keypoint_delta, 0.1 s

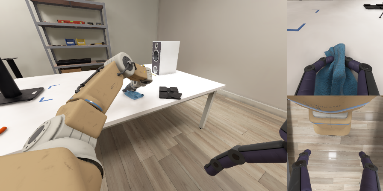R 141 175 29, -15 99 -8, -46 0 89, 126, tips 0 -74 146, 0 74 147. L -133 351 764, -47 57 67, 81 -1 59, 13, tips 0 20 143, 0 -10 142. Camera 362, 0 46 89, 100 0 0

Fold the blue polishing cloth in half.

L499501500505500503496500497t500502502i500495504
